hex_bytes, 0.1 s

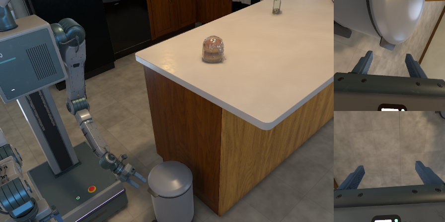R -451 781 449, 0 100 0, 78 0 63, 110. L -248 1179 947, 73 64 -23, 61 -77 -20, 70. Camera 1590, -5 60 80, 100 9 0

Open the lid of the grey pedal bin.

8008008008008008000007FD8008BF8008008005D1
